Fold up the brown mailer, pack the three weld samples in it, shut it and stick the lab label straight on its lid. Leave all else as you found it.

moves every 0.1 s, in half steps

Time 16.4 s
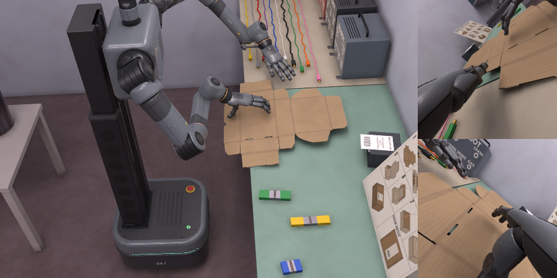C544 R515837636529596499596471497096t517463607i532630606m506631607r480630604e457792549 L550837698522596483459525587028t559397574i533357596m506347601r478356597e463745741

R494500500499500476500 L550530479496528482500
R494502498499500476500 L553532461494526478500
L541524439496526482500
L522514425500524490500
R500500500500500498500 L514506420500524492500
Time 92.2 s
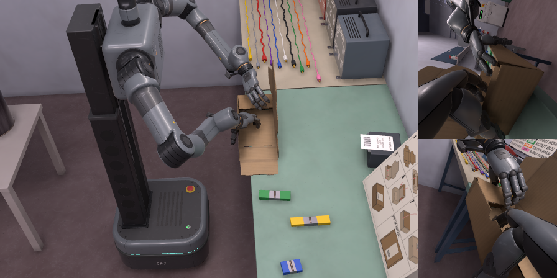C544 R506838609503599513565488575096t518484621i529604624m506613622r482604620e452760511 L528826641560575472510527596069t517500625i527411625m506419624r484420621e450766740

L498508498514480510500t500495500m500501500r500501500
L504508496524494509500t500495500i500506500m500502500
L508510498530500511500t500496500i500506500m500503500
L512512502534500511500t500502500i500502500m500501501e599386460
R494522500 L512516504536500511500t500502500e593390442
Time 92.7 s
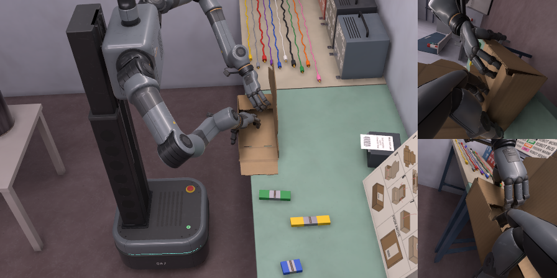C544 R506838609503599513565488575096t518484621i529604624m506613622r482604620e452760511 L528827640555583493504505600061t517496625i527417625m506421623r485421621e469745736

L514518506538498511500t500501500i500501500
L516514504540496511500t500498500
L514512502540496511500t500495500i500505500m500503500r500502500
L514510502540496509500t500498500i500504500m500502500
L514512506542496509500t500501499i500503500
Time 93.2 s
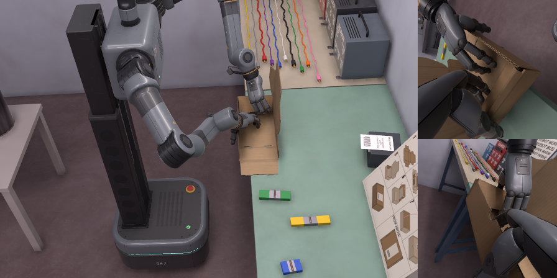C544 R506838609503599513565488575096t518484621i529604624m506614622r482605620e452760511 L529829639547585523504472596059t517494625i527416624m506421623r485423621e489717711

L516514508538496509500
L514516510526496505500t499500500i500504500m500502501r500501500
L510516512512496502500t500497500i500505500m500504501r500502500e505496468
Rt499501500r501495501 L508514512t500494500i500505500m500505501r500502500e504514498
L508516512t500493500i500505500e504514500
